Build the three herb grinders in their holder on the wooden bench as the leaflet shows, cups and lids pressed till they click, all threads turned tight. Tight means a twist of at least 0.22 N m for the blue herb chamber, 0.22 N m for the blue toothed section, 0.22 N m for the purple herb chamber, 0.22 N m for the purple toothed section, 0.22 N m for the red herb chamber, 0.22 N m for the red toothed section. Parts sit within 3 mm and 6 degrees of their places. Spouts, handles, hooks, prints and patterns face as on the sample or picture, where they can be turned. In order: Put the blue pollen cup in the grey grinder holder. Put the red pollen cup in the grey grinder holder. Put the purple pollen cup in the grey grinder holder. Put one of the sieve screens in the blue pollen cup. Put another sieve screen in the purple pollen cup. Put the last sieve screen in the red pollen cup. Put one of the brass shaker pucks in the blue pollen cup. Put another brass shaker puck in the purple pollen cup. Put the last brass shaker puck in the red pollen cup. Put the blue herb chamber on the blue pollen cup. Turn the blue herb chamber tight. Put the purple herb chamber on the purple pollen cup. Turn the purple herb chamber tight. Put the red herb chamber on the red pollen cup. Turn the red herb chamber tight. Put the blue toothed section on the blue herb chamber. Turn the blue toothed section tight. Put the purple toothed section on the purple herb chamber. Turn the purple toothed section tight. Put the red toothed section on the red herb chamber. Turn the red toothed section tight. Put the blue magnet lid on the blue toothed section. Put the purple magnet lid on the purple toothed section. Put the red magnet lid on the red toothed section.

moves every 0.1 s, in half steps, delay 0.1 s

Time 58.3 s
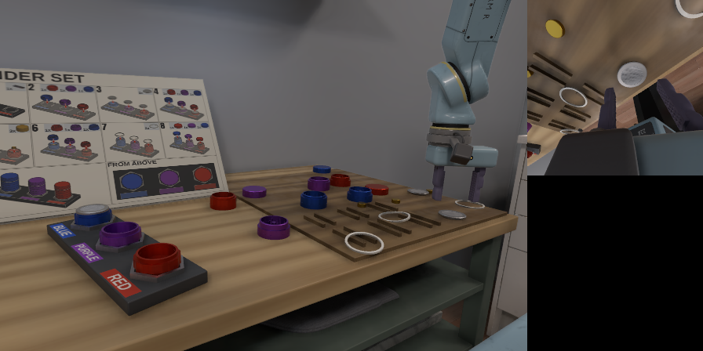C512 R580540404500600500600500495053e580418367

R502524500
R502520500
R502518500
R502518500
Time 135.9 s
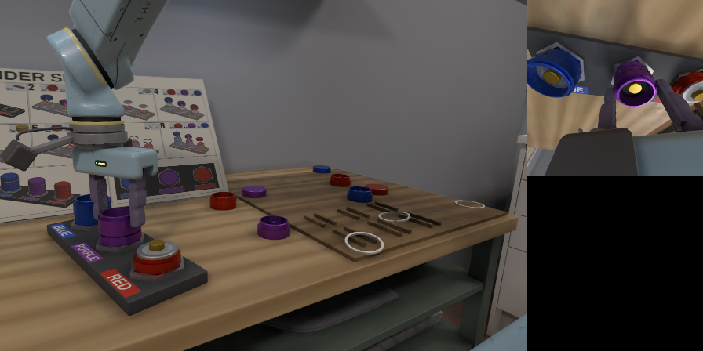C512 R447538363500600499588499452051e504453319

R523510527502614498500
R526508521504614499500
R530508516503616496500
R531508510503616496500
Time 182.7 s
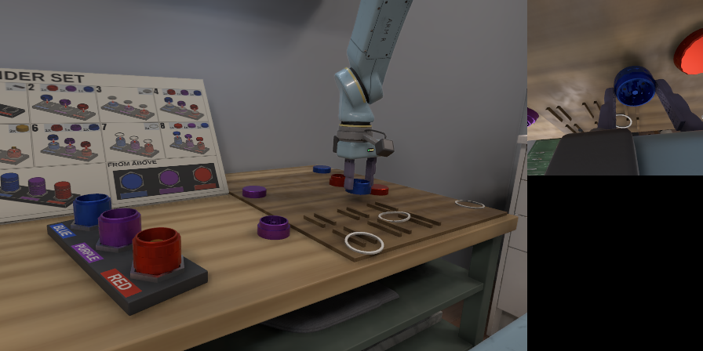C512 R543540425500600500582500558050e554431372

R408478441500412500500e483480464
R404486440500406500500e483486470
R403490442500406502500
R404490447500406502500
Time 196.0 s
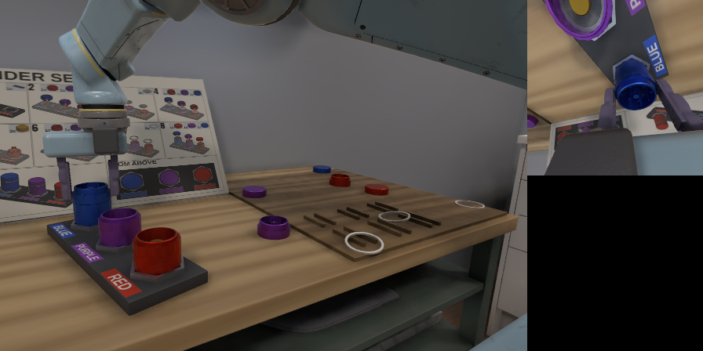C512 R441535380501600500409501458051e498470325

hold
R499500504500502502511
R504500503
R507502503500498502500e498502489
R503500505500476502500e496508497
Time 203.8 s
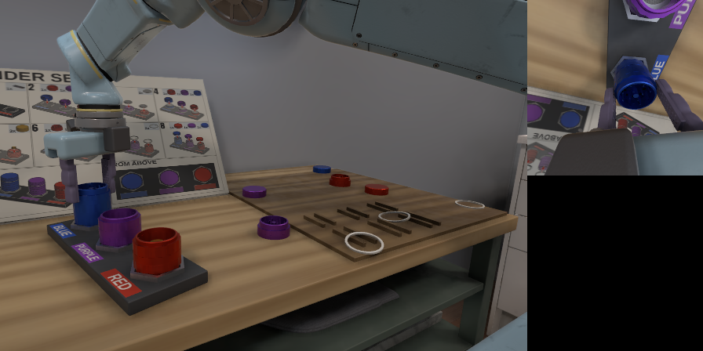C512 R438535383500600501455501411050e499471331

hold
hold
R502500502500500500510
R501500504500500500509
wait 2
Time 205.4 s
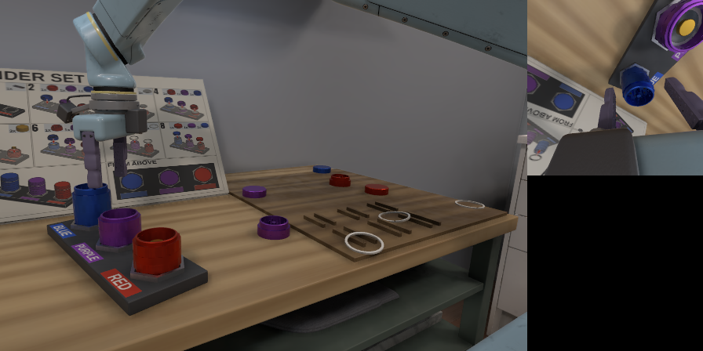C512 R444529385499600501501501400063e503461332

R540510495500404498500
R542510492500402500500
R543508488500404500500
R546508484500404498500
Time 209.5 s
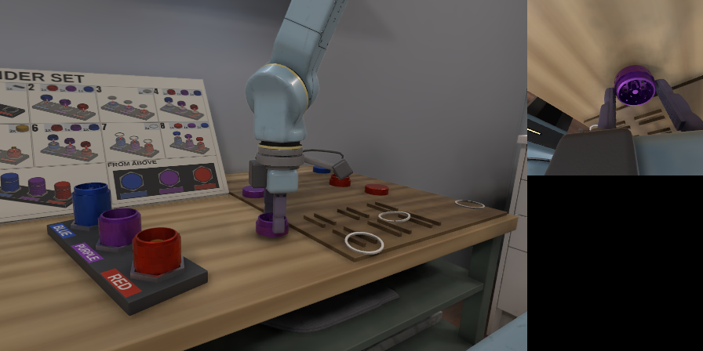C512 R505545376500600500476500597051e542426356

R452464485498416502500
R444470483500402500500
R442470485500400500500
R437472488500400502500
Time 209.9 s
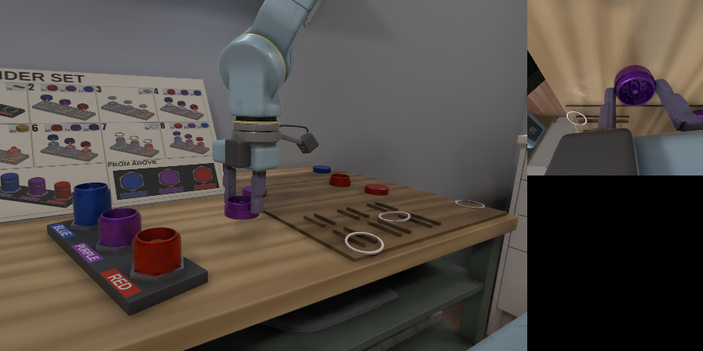C512 R496537373501600500424500565051e545424356

R434474491500400502500
R431472491500400502500
R426472492500400502500
R420472491500400502500e473532515
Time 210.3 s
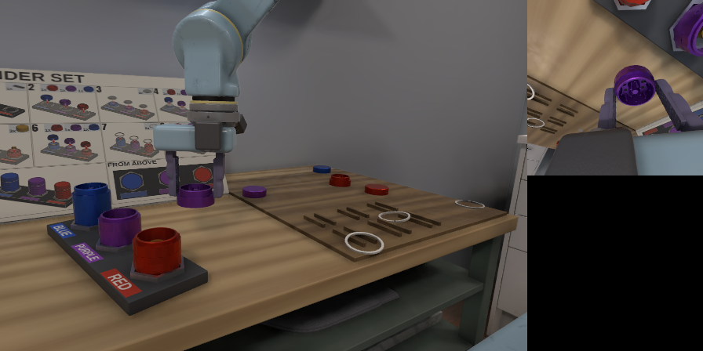C512 R481531370500600500400500495051e544428360

R418474490500402502500e466534510
R417476488500402502500
R421484489500406502500e461552521
R435500489500428502500e465554522
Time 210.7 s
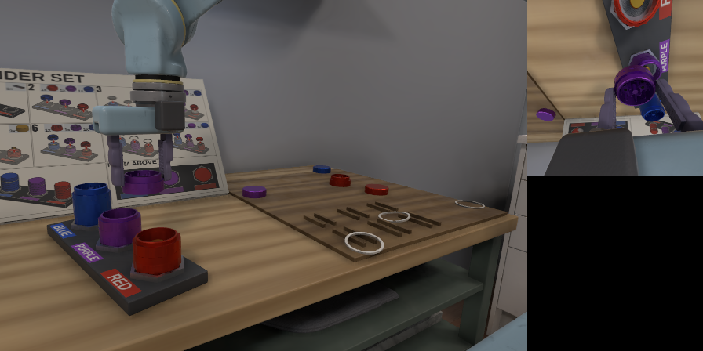C512 R463526368500600500429500429051e537435363

R456516494500454500500
R478516496502476500500
hold
R500500500500498502500
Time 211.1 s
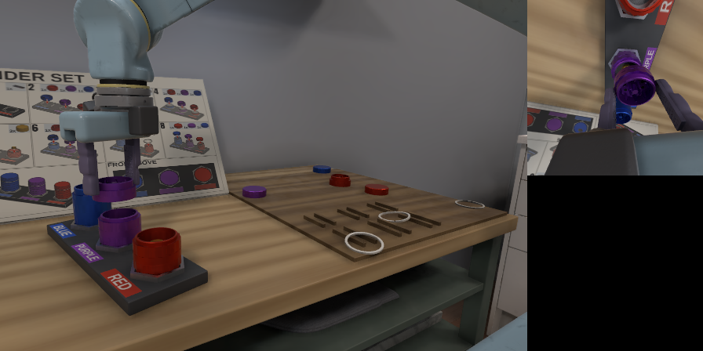C512 R455528366500600500454500411051e530444366

hold
hold
R504512503
R505522505
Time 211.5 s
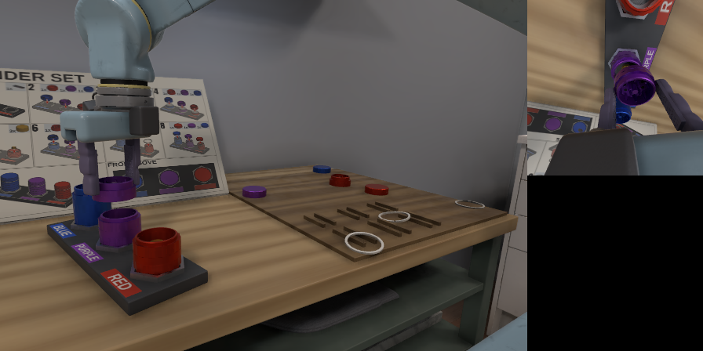C512 R455528366500600500455500411051e531444366

R505524505500500498500
R504518503
R500516500
R500514500
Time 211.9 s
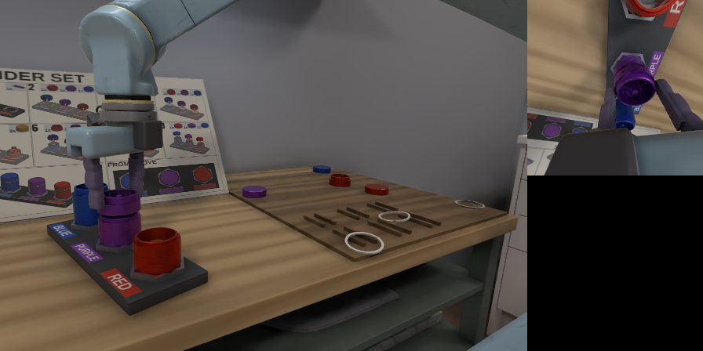C512 R456533367501600500455500411051e530446367

R500508500
hold
hold
R507502495500528500500
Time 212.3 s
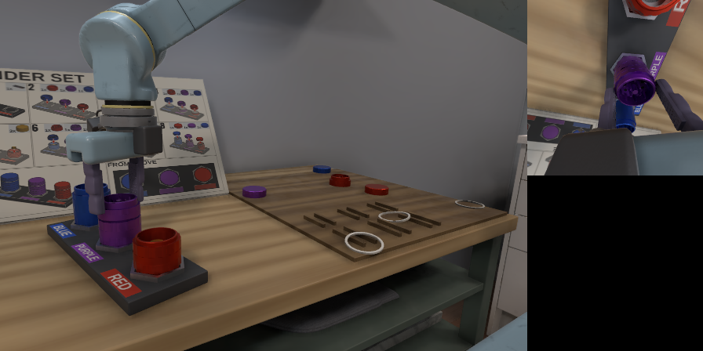C512 R456534367500600501455501411051e529447367

R512504492498556500500
R512504488498578500500e497476473
R514504482498592500500e493470462
R510504478500600500500
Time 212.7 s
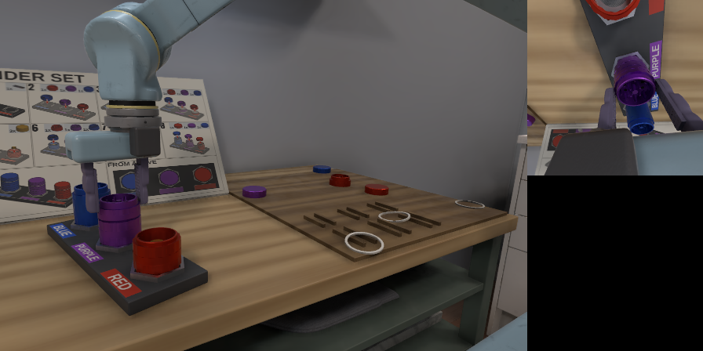C512 R458534366500600501420501440051e529444364

R507504477498600498500
R503504476498602500500
R499506475500604500500
R493506474498606498500
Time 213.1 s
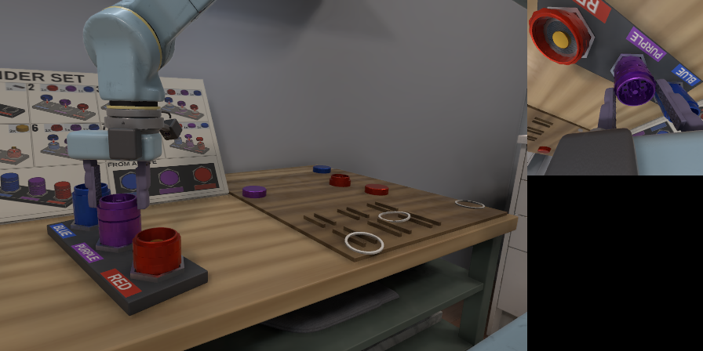C512 R460534361500600501401500511051e528439356

R486506477498608498500
R482506478500610498500
R479506482498612500500
R474506487498614500500
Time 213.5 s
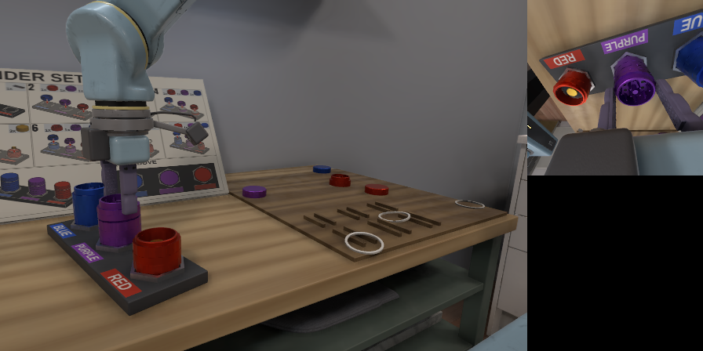C512 R457534356500600501440499580051e524437347

R473508493498616500500
R472508497498616500500
R471508503498616500500
R472508509498618500500
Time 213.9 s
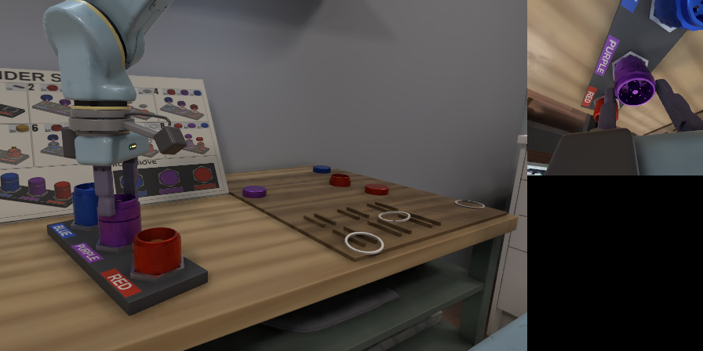C512 R452534355500600501521499598051e518438338

R475508515498616500500
R480510519500614500500
R483510523500614500500
R489510526500614502500
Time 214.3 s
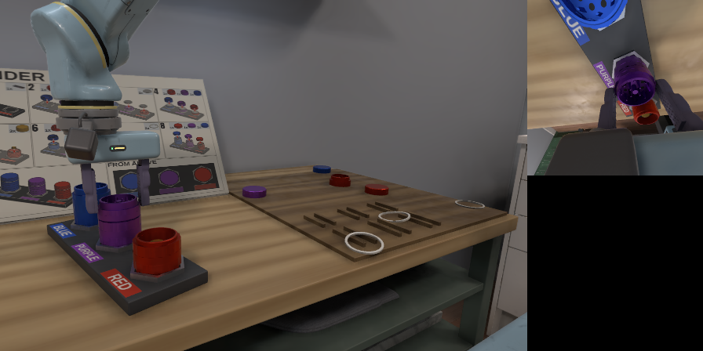C512 R448533358501600501588499547051e513442331

R495510527502616500500
R501510527502618500500
R507510526502616500500
R513510525500616500500
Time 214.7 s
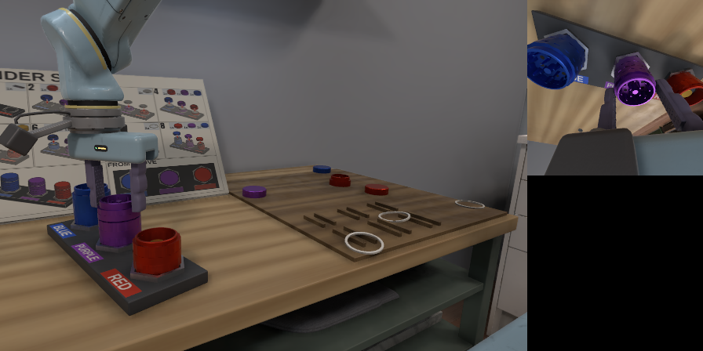C512 R447533363500600500593500463051e509446327

R519510520502618500500
R521510516502616498500
R524510511502616498500
R527510505502616498500
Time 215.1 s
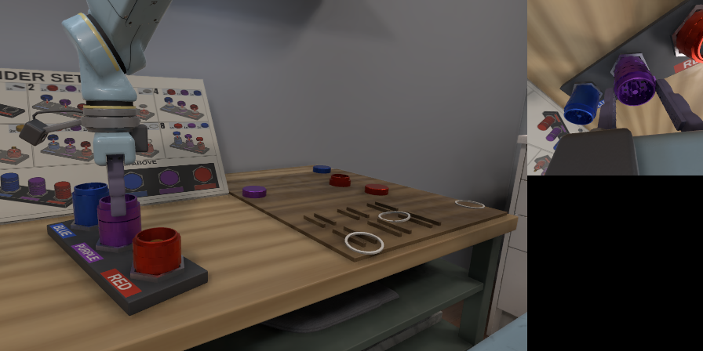C512 R450533367500600500532500405051e507448322

R527510499502616498500
R528510493502618498500
R525510488502616498500
R521510484502612498500
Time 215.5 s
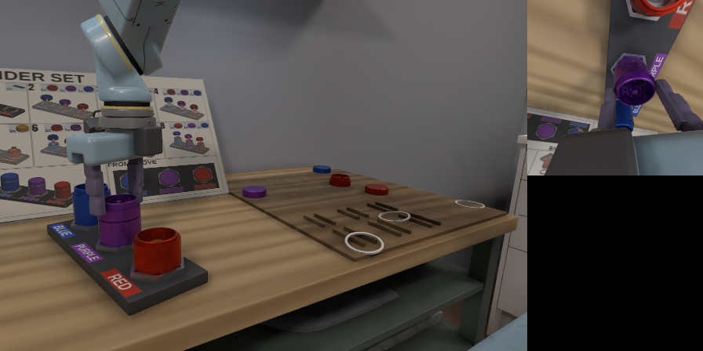C512 R456533366499600500449500414051e505450313

R516510483500596498500e484532446
R511510486500572498500e481542450
R504510491501540496500e485538464
Re493520484
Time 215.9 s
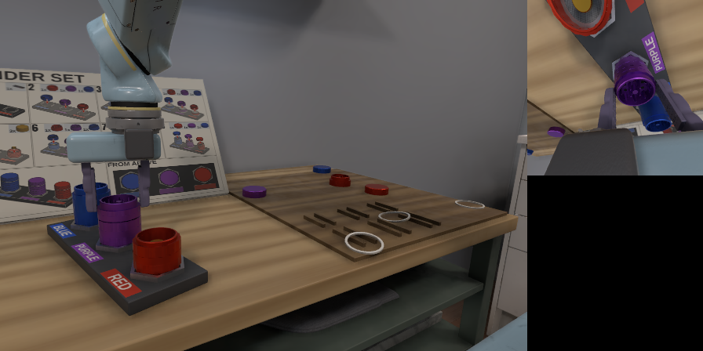C512 R458534363499600500408499461051e502455302

R500510498500502498500
hold
hold
R504506501500500498511
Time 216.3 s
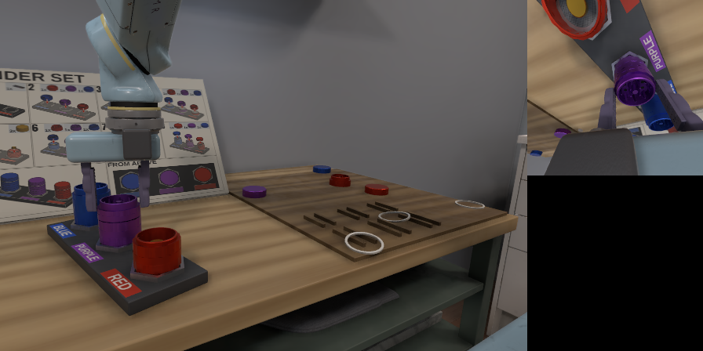C512 R459533363499600500407499463051e502457301

R507502503500496498500e495510493
R504500509500474498500e496510499
R498498512500448498500e501496516
R490500518500422500500
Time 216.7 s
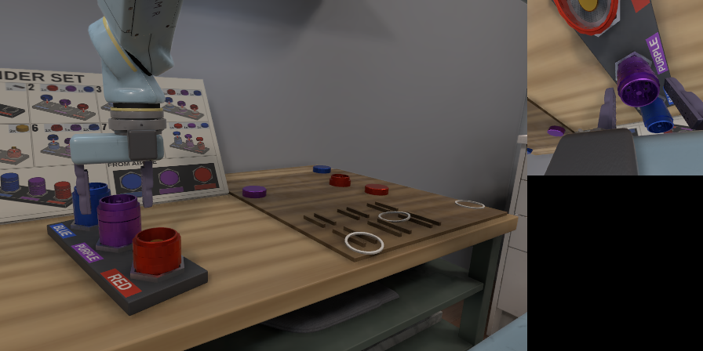C512 R459534364500600500413500451062e501458300

R482500519500402500500
R477502516498392500500
R473502511498392500500
R472502507500392500500
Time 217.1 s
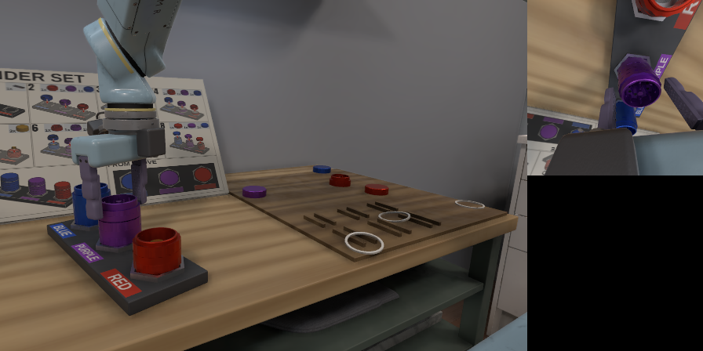C512 R455534368501600500468500405062e503454310

R471500501500392500500
R473502493498394500500
R474502489498392500500
R477500483500392502500
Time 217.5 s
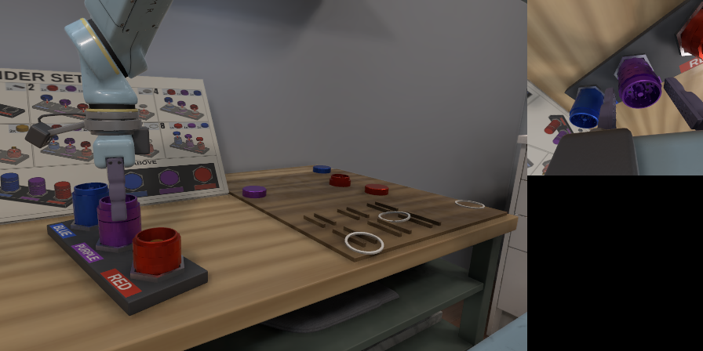C512 R449534367501600500546500411062e505451319

R479500480500392502500
R484502477498394500500
R489502473498392500500
R496500471500392500500
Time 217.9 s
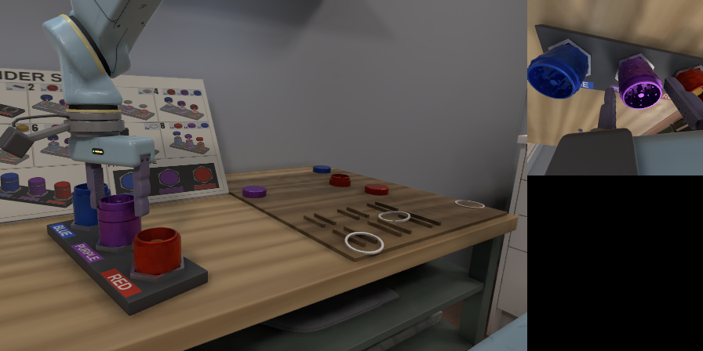C512 R445535363500600500596500473062e507449324

R502500470500392500500e513482507
R507500473500392500500
R513502474500392500500
R519500477500390502500
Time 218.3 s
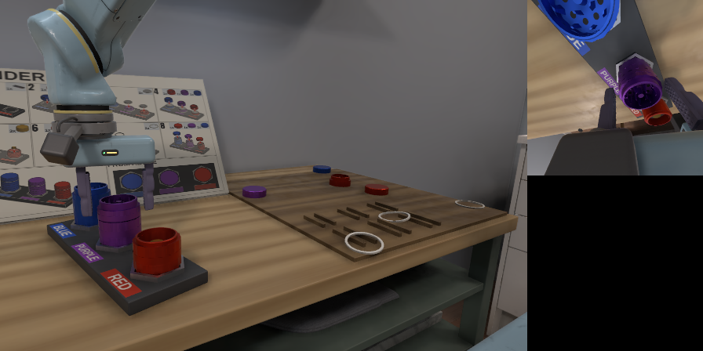C512 R446535357500600500586500552062e510445327

R522500482500394502500
R522500490500410500500
R517500495500430500500
R510500502500462500500
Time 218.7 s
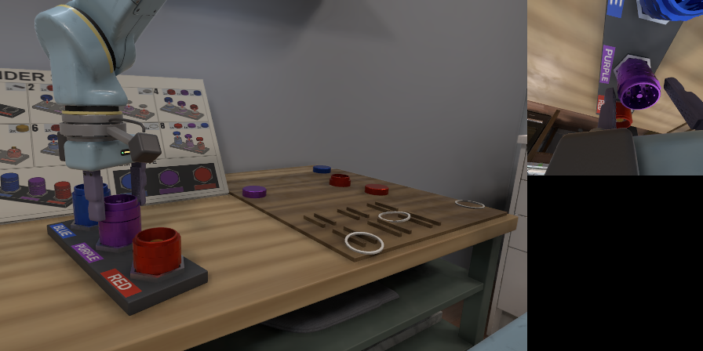C512 R451535354500600500530500595062e515440332

R505500505500488500460
R502502502500500500460
R500500502500502500460
R500500500500500500460
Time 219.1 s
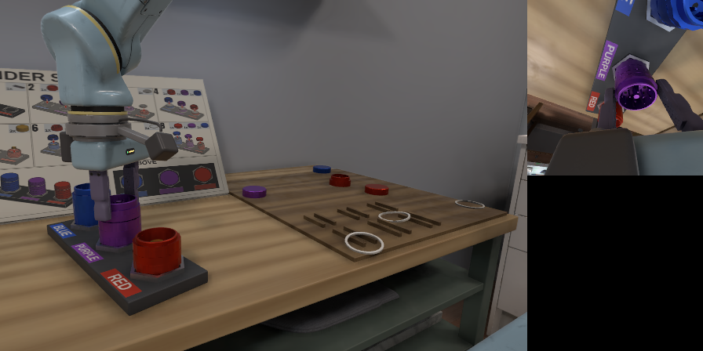C512 R452535355500600500519500598051e516439334

R500500500500500500490
R500500500500500500490
R500500500500502500490
hold
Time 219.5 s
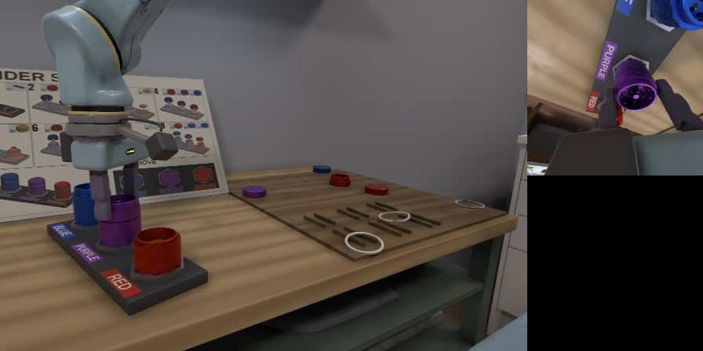C512 R452535355500600500519500598051e516439334

hold
hold
R496500501500526500500
R489500504500554500500
R484502509500582498500
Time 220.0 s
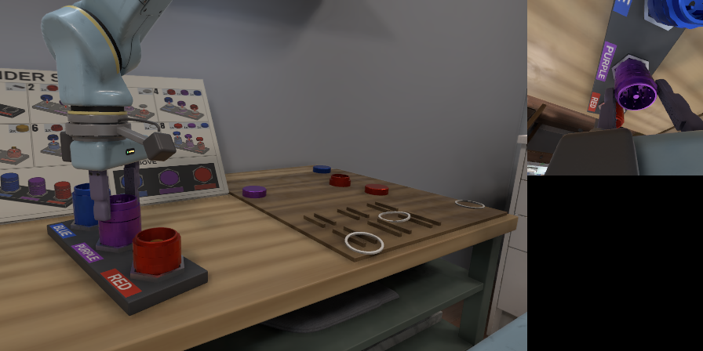C512 R451535355500600500527500596051e516440334

R483502513498602498500
R484502517500612498500
R488502522500612498500
R493502523500612500500
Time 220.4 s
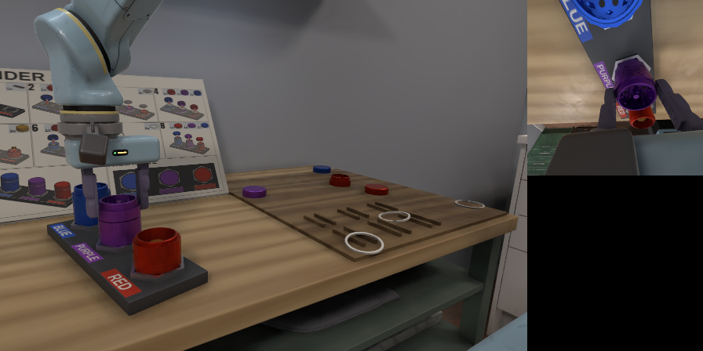C512 R448535358500600500583500555051e511444329

R497502524500612498500
R501502525500612498500
R508502524500612498500
R512502521500612498500e484518468
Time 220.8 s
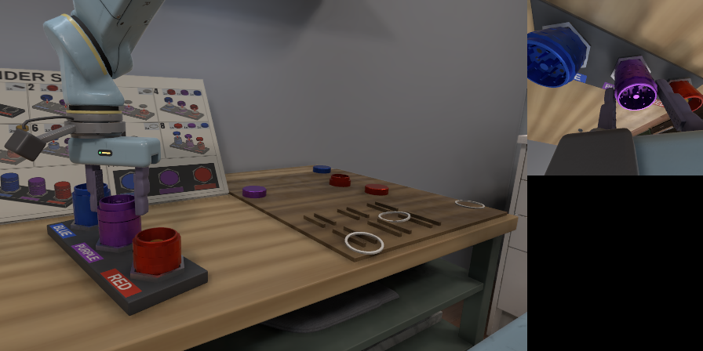C512 R447535363500600499597500474051e508448325

R517502518500614498500
R520502514500612498500
R522502510500614498500
R524502505500612498500
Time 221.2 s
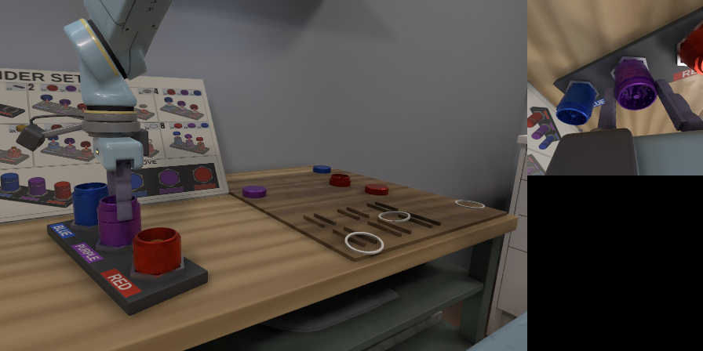C512 R450535366499600500544500410051e505451318

R524502501500614498500
R523502496498614498500
R520502490500612498500
R519502487500612500500
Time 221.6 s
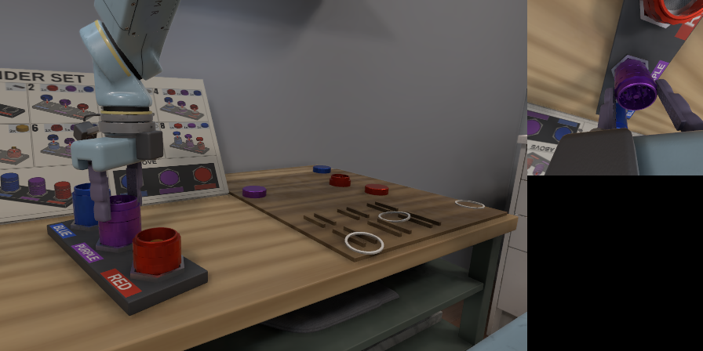C512 R455535366500600500462500407051e503454309

R516502483500612500500
R511502484500596500500e486538455
R506502489500572500500e484550458
R503502494500540500500e489538473
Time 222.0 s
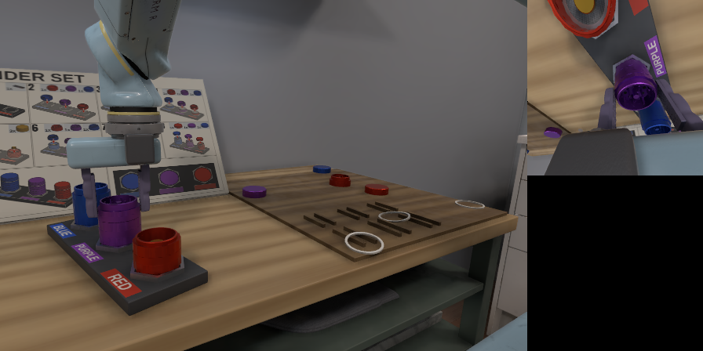C512 R459535363500600500408500461051e500460299

R502502500500514500500
hold
hold
R506502503500500500512
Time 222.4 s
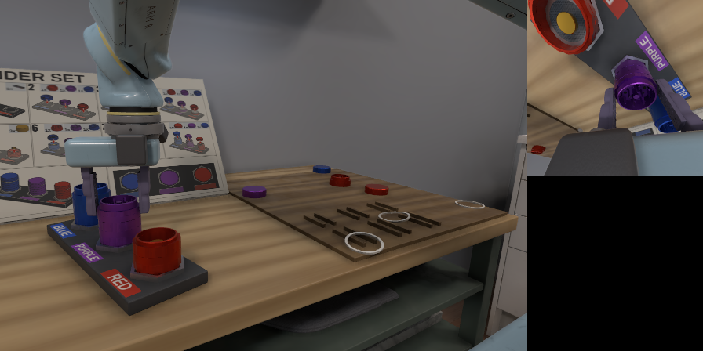C512 R459535361500600500402500478051e499465295

R508502502500496500500e498510491
R507502507500474500500e496510497
R500500512500448500500e499494514
R494500521500424500500e505472536
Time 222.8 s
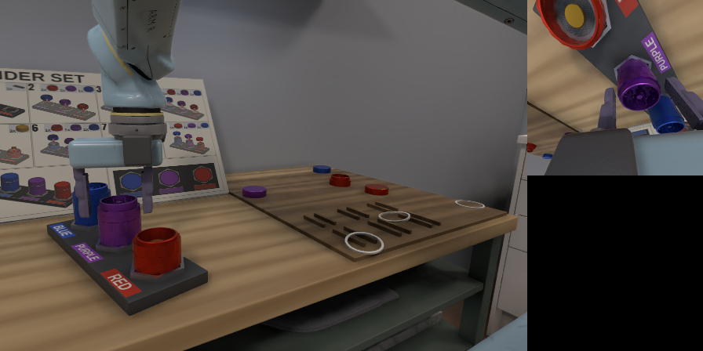C512 R460535362500600500406500466063e499466295

R488500522500404500500e512456551
R480500521500396500500
R475500515500394500500
R471500511498390500500
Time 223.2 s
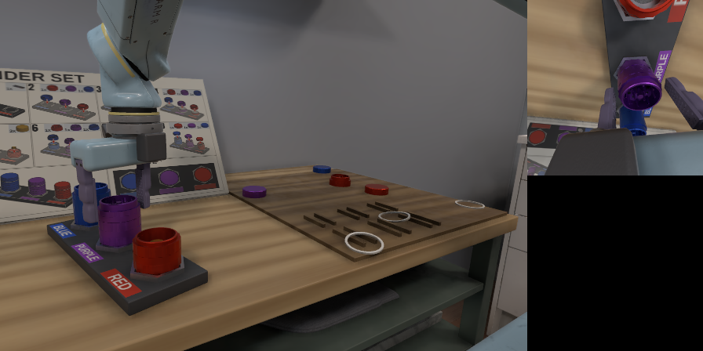C512 R457535367500600500451500413063e500459304

R472500507498390500500
R471500501500390500500
R471500492500390500500
R474500487500392500500
